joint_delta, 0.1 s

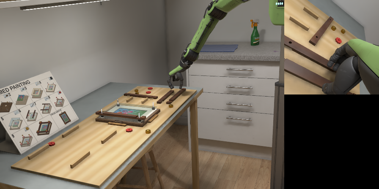R joints -56 61 64 -14 120, 60 -689 72, -4 1 -100, 33 -94 -2, 38, tips 15 20 125, 24 74 126, 6 73 125, -10 40 66. Torso joints 887. Base. Camera 1429 680 648, -60 -74 -30, -76 64 -7

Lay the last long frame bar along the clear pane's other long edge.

R531477472523455501t500500500m500499500r500500500 B500500500
